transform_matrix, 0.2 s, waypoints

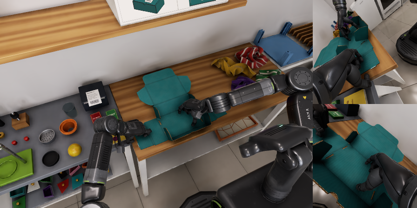R 504 26 17, -5 16 -99, 96 28 0, 52, tips 15 0 124, 15 91 125, 6 44 73, -10 41 65, -21 40 59. L 496 274 -3, 1 -6 -100, -2 100 -6, 28, tips 16 -17 107, 16 -77 107, 6 -44 75, -10 -40 66, -22 -39 60. Base. Camera 96 376 833, 54 -25 -81, -40 -92 1
right matrix: -0.274 0.961 -0.047 0.504 0.947 0.278 0.164 0.026 0.170 0.000 -0.985 0.017; gripper: 0.052; thumb: 0.015 0.000 0.124; index: 0.015 0.091 0.125; middle: 0.006 0.044 0.073; ring: -0.010 0.041 0.065; little: -0.021 0.040 0.059
left matrix: -1.000 -0.016 0.010 0.496 -0.017 0.998 -0.065 0.274 -0.009 -0.065 -0.998 -0.003; gripper: 0.028; thumb: 0.016 -0.017 0.107; index: 0.016 -0.077 0.107; middle: 0.006 -0.044 0.075; ring: -0.010 -0.040 0.066; little: -0.022 -0.039 0.060
base: 0.000 0.000 0.000

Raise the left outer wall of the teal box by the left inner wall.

right matrix: -0.274 0.961 -0.042 0.503 0.947 0.277 0.161 0.025 0.167 0.005 -0.986 0.004; gripper: 0.051; thumb: 0.015 0.002 0.124; index: 0.015 0.091 0.126; ring: -0.010 0.041 0.064
left matrix: -1.000 -0.017 0.003 0.497 -0.017 0.998 -0.068 0.267 -0.002 -0.068 -0.998 -0.006; thumb: 0.016 -0.017 0.106; ring: -0.010 -0.041 0.066; little: -0.021 -0.039 0.060
